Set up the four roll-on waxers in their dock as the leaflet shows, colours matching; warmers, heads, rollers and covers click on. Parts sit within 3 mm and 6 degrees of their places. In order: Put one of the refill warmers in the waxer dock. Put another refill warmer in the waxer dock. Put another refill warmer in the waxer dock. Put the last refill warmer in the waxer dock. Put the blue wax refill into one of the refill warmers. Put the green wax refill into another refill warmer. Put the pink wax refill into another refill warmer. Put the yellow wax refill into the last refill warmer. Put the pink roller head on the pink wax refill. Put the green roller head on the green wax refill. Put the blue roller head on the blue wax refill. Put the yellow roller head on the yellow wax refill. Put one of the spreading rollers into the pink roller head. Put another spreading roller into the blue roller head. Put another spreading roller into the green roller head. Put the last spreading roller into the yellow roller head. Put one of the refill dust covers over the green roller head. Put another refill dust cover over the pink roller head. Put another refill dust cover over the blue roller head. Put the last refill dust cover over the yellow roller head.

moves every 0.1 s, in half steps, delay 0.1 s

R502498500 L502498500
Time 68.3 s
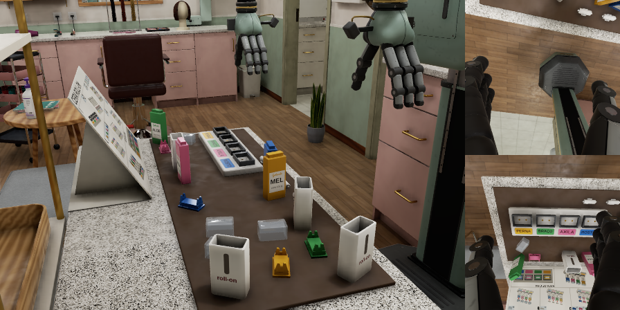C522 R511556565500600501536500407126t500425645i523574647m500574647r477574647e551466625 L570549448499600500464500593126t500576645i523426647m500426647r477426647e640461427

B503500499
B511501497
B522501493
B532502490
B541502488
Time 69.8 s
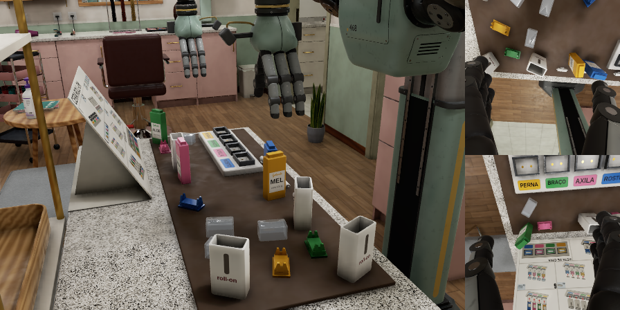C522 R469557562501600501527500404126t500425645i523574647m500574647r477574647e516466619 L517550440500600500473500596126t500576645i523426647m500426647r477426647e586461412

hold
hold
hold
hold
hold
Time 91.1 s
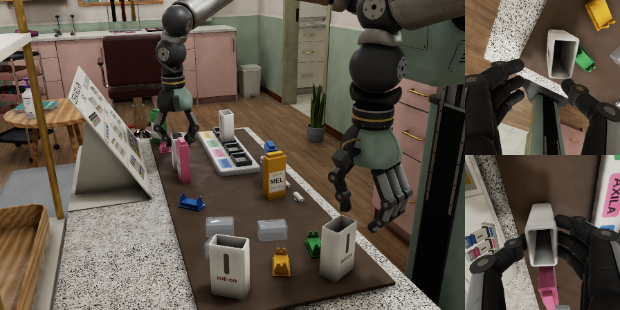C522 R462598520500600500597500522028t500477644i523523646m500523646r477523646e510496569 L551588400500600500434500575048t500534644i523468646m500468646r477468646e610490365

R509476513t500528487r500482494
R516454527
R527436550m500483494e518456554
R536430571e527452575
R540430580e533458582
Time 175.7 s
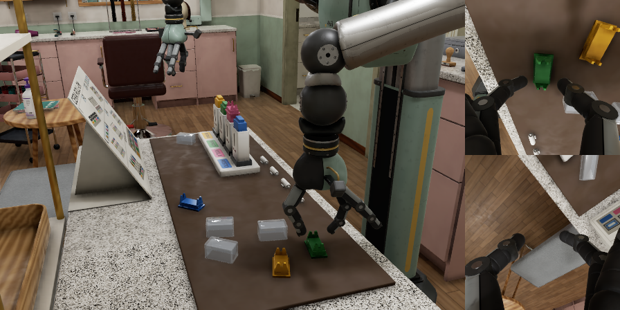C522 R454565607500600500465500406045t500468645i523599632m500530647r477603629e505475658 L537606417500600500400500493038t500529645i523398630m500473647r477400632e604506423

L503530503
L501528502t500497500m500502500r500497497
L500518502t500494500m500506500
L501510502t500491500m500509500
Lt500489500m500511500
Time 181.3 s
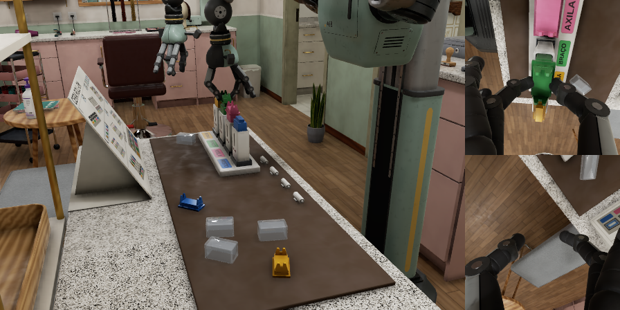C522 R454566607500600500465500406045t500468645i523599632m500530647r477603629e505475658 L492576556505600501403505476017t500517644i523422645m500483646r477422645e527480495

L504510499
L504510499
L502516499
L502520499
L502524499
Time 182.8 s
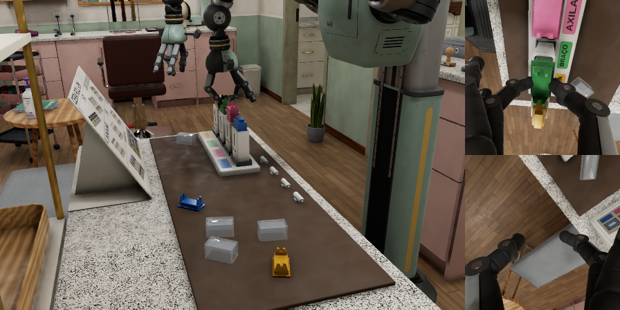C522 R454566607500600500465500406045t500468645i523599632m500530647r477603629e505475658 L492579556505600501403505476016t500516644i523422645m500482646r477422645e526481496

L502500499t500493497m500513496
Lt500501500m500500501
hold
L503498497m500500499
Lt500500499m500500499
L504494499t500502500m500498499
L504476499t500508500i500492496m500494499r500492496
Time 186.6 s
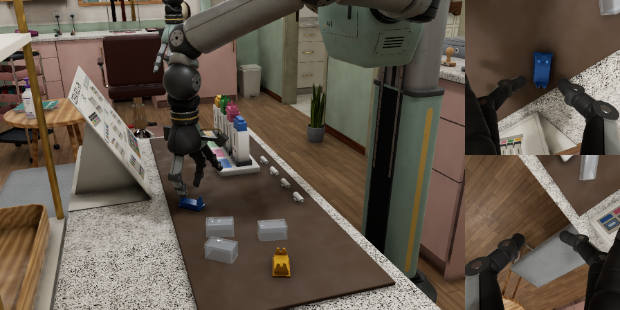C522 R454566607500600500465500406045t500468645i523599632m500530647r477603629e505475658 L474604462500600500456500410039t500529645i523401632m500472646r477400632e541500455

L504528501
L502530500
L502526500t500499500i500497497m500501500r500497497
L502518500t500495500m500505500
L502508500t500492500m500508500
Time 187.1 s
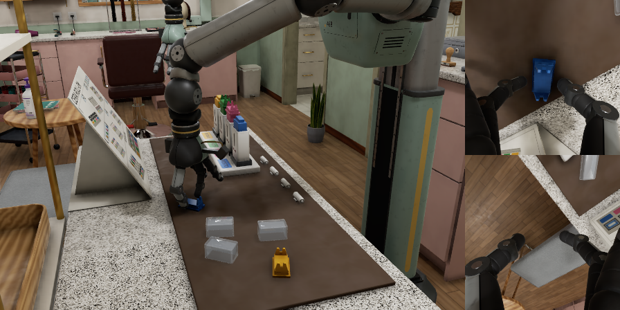C522 R454566607500600500465500406045t500468645i523599632m500530647r477603629e505475658 L474612462500600500456500410038t500528645i523401632m500473646r477400632e540505455

L504504501t500489500m500510500
Lt500488500m500511500
Lt500497499m500505499r500497497
Lt500496498i500498498m500507497r500498498
Lt500493498m500511497r500499499
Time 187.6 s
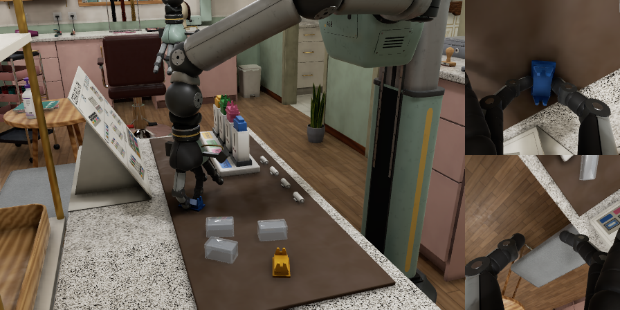C522 R454566607500600500465500406045t500468645i523599632m500530647r477603629e505475658 L474613462500600500456500410021t500520645i523402633m500481646r477401633e540505455

Li500499499m500510497r500499499
Lt500492498m500510497r500499499
Lt500491497i500498499m500511496r500499499
L505486503m500513496
L509464513500506500500t500490496i500499499m500514495r500499499
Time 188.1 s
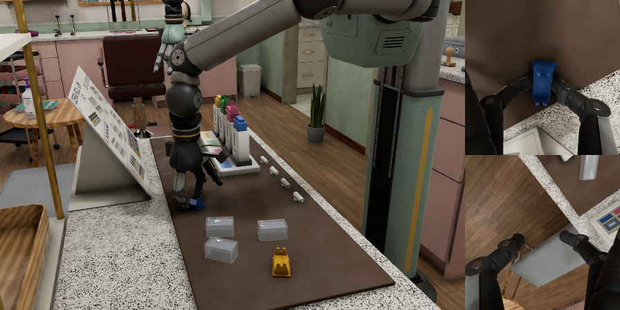C522 R454566607500600500465500406045t500468645i523599632m500530647r477603629e505475658 L474613462500600500456500410019t500519645i523403634m500482646r477404635e540505455

L515438524500512500500t500489496i500501500m500515494
L524420539500518500500i500503502m500517494
L529412548500522500500t500488496i500504503m500518493r500498498
L531412551500524498500t500487495i500505503m500519492r500498498
L530414553500524498500
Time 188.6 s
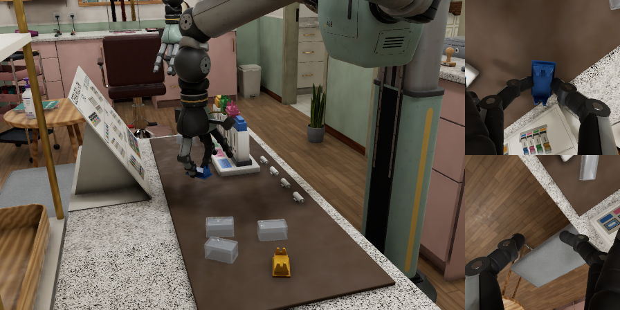C522 R454565607500600500465500406045t500468645i523599632m500530647r477603629e505475658 L480592473500600500441500419018t500518645i523406636m500483646r477407637e545491452

L531418551500524498500t500486494i500503502m500521491r500497498
L530430553500524498500
L532448555500526498500t500485494i500502502m500523490r500497498
L537470560502530499500t500484494m500524489
L542480572502534499500t500483493i500503502m500526488e496478516
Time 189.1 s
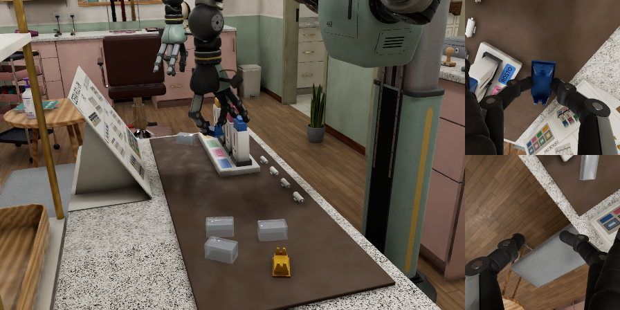C522 R454566607500600500465500406045t500468645i523599632m500530647r477603629e505475658 L488576488500600500423501437017t500518644i523410639m500483646r477405636e549481453

L545484577500536500500
L547488579500538498500t500482493i500502501m500528487r500501501
L547494579502536499500t500481492i500502501m500529486
L542500572502534499500t500480491i500502501m500530485
L537502560500528498500i500502501m500531484r500501501
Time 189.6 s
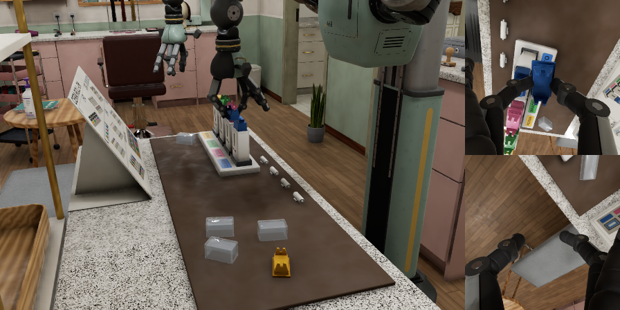C522 R454566607500600500465500406045t500468645i523599632m500530647r477603629e505475658 L499574509501600500406501466017t500518644i523413641m500483646r477406636e546477458

L526502543500520500500t500479490i500502501m500532483r500502501
L517502525502512500500
Lt500477490i500502501m500534482
Lt500477489i500502501m500535481r500498499
L502498499t500476489i500503501m500536480r500497498
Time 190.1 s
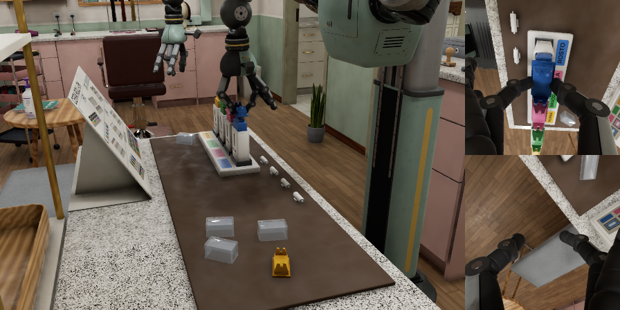C522 R454566607500600500465500406045t500468645i523599632m500530647r477603629e505475658 L503574516501600500403501476017t500518644i523415642m500483646r477412641e544477461

Lt500475488i500503501m500537479
L502502500500500498500i500502501m500538478r500498499
L500508498501500494500t500474487i500502501m500539477
L501510496502500492500m500540476r500499499
L500510498t500473486i500502501m500541475
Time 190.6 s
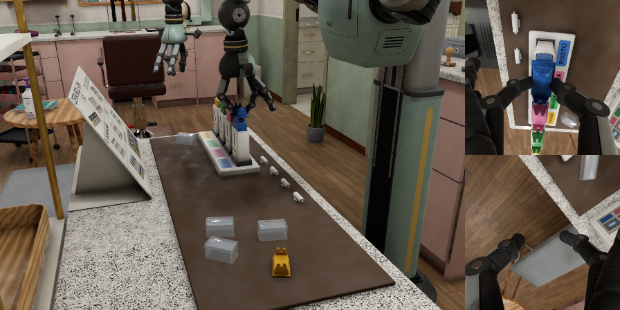C522 R454566607500600500465500406045t500468645i523599632m500530647r477603629e505475658 L503575516504600501403504476017t500517644i523419643m500483646r477410639e543477461

L502512500t500472486i500502501m500542474r500502501
L502512500t500472485r500504502
L502514499i500502501r500505503
L502518499r500505503
L502524499r500505503e492508506
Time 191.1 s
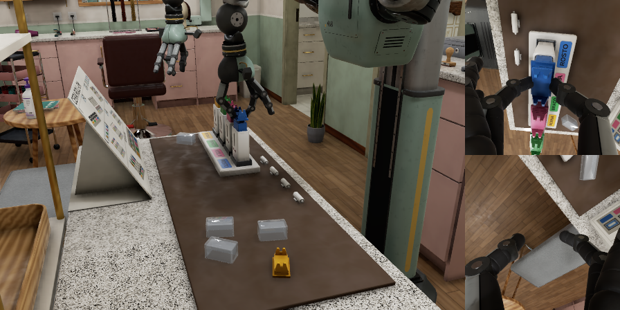C522 R454565607500600500465500406045t500468645i523599632m500530647r477603629e505475658 L502578516505600502403505476016t500516643i523421644m500483646r477415642e542479461

L502526499
L502522499
L504524499
L504518499
L504508499
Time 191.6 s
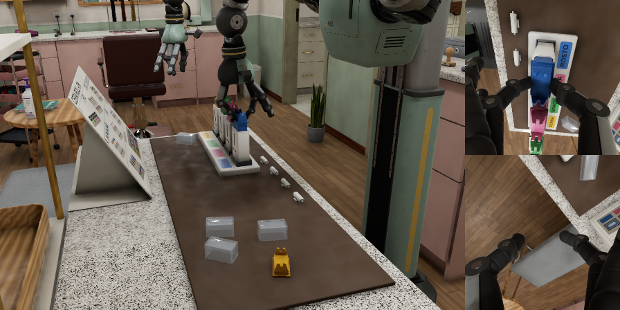C522 R454566607500600500465500406045t500468645i523599632m500530647r477603629e505475658 L502579516505600502403506476016t500516643i523422645m500482646r477418644e542479462

L504502499
hold
hold
L502502499t500480491m500534482
L502500499t500493498m500513496
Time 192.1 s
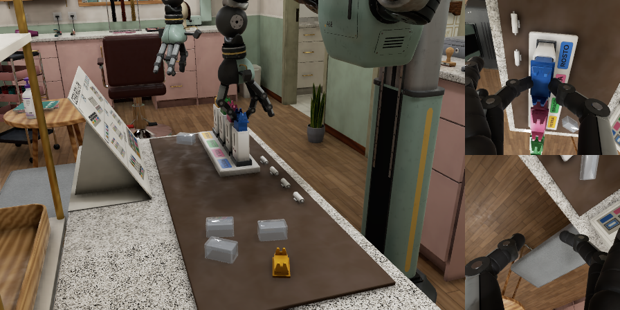C522 R454566607500600500465500406045t500468645i523599632m500530647r477603629e505475658 L503579516506600502403506476016t500516643i523422645m500482646r477418644e542479462

Lt500501500m500500501
L502500499m500499500
L502500499t500500499
L502494499t500500499m500500499
L502476499t500502499m500499499
L502456499t500507500i500492496m500494499r500493496
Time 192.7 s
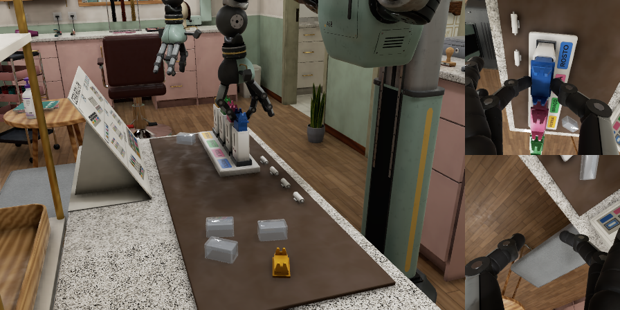C522 R454566607500600500465500406045t500468645i523599632m500530647r477603629e505475658 L503578516505600502403506476022t500519644i523422645m500479647r477418644e542479462

L504456491t500509501i500487493m500493500r500488493
L505470479500502500500t500505501i500486492m500498500r500485490
L508486450500506500500t500505501i500487492m500498500r500487490
L511496422500506502500t500504501i500489493r500491492
L514512407500508502500i500491493m500498500r500494495e543506451
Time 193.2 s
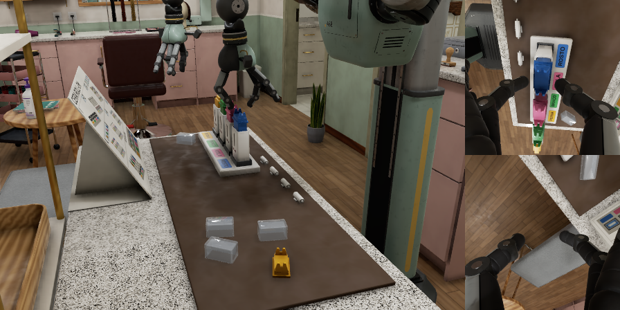C522 R454566607500600500465500406045t500468645i523599632m500530647r477603629e505475658 L504570508505600501402505478034t500526644i523405635m500474646r477403634e550475455

L516524401500508502500r500496497e542514453
L516530399500508502500i500497497e545520451
L514530400500508502500i500496496e544522455
L514530400498508501500
L516532401498508501500
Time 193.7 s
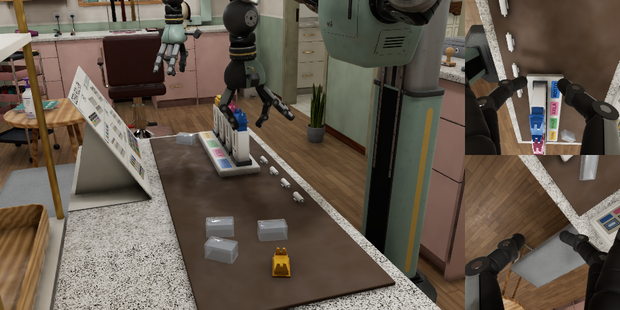C522 R454566607500600500465500406045t500468645i523599632m500530647r477603629e505475658 L507577481504600501401504486038t500529645i523400632m500473646r477398630e564480441

L516532401500508502500
L516532401500508502500
L514532399500508502500
L514530400500508502500
L514530400498508501500e530532478
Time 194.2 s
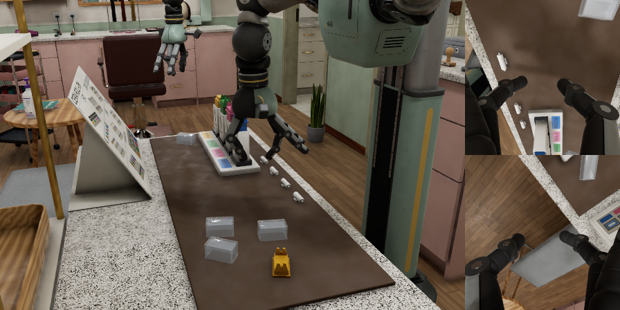C522 R454565607500600500465500406045t500468645i523599632m500530647r477603629e505475658 L511585456503600501400503493038t500529645i523400632m500473646r477398630e574486434

L514530400498508501500e525534481
L513532402500508502500e523538483
L513530402500508502500e515536487
L514530400498508501500e511534490
L513530402497508503500e506530493
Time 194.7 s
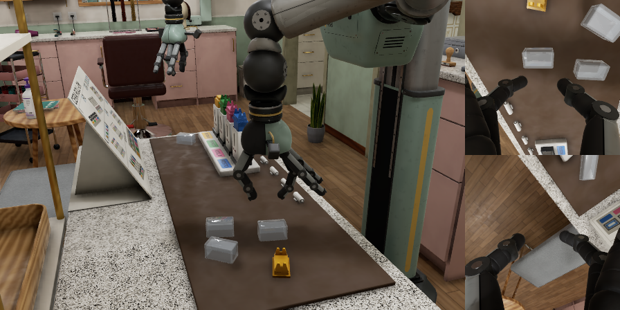C522 R454565607500600500465500406045t500468645i523599632m500530647r477603629e505475658 L516595426502600501400502502038t500529645i523400632m500473646r477398630e583497428

L514528409497508503500e501528496
L512526418500508502500e494528499
L509518438500506502500e492522500
R501498502 L506510460
L505504481
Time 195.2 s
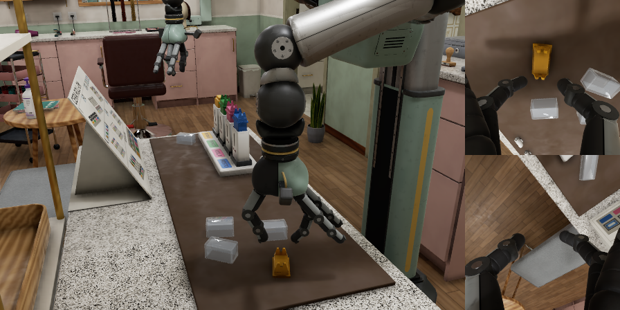C522 R454565607500600500465500406045t500468645i523599632m500530647r477603629e505475658 L518602405500600501400500508038t500529645i523400632m500473646r477398630e583502427

hold
hold
hold
hold
L501498504
L501498506
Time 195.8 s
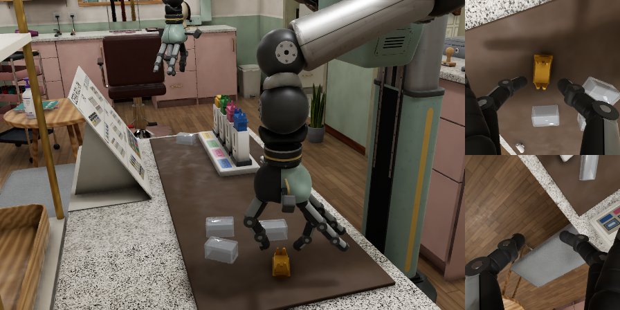C522 R454565607500600500465500406045t500468645i523599632m500530647r477603629e505475658 L519603403500600500400500508038t500529645i523400632m500473646r477398630e583503427

hold
hold
hold
L503506503500502500500
L505514505
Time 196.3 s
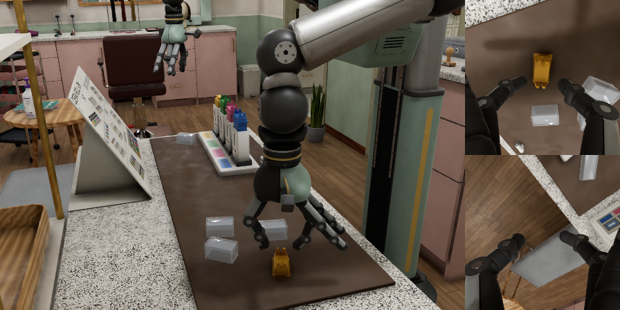C522 R454565607500600500465500406045t500468645i523599632m500530647r477603629e505475658 L519604403500600500400500509038t500529645i523400632m500473646r477398630e583503427

L503524505
L501528504e492524500
L501530504
L503528503t500499500i500497497m500501500
L501518502t500495500m500505500
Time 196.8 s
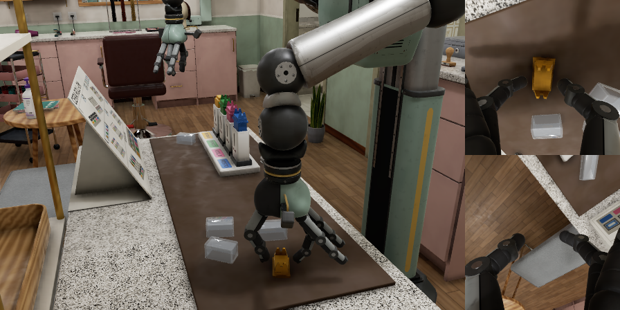C522 R454565607500600500465500406045t500468645i523599632m500530647r477603629e505475658 L519612404500600500400500509038t500529645i523401632m500473646r477398630e582508427

L501510502t500492500m500508500
Lt500489500m500510500
Lt500488500m500511500
Lt500493498i500497498m500510497
Li500499499m500510496r500502502
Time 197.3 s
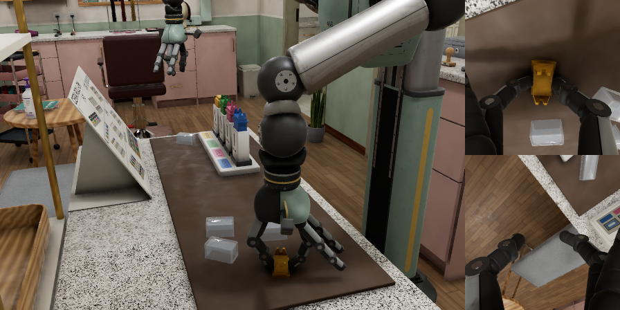C522 R454565607500600500465500406045t500468645i523599632m500530647r477603629e505475658 L519613404500600500400500509021t500520645i523401632m500481647r477398630e582508427

Lt500492497m500513495r500503502
Lt500490497i500502502m500513496r500503503
L501494502i500504503m500514496r500502502
L499476514t500489497m500515495r500504503
L497456530500498500500t500489496m500517493r500503502
